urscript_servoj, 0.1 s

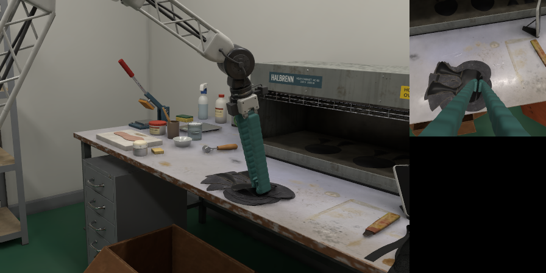R joints 21 22 100 9 41 -10, 909 -277 795, 31 -1 -95, -27 -96 -7, 2. Torso joints 163. Camera -41 -1130 1244, 62 75 -23, 77 -64 2
servoj([0.3598, 0.3913, 1.7442, 0.1491, 0.7145, -0.1758])
rq_move(252)
set_torso([0.163])

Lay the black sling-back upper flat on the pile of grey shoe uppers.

servoj([0.3594, 0.3918, 1.7473, 0.1580, 0.7120, -0.1825])
rq_move(255)
